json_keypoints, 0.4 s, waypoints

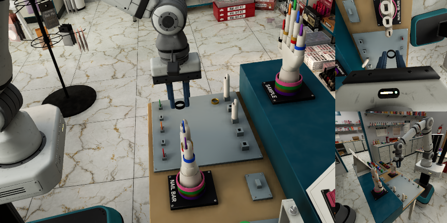R 536 -143 187, 0 0 -100, -99 14 0, 24. Camera 430 -781 649, 9 79 -60, 97 -20 -12
{"arm": {"points": [535.9, -143.6, 306.9, 557.5, -146.2, 186.8, 513.6, -140.1, 187.0]}}

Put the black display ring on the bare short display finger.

{"arm": {"points": [531.5, -194.3, 312.4, 551.5, -197.1, 192.4, 511.1, -191.4, 192.4]}}
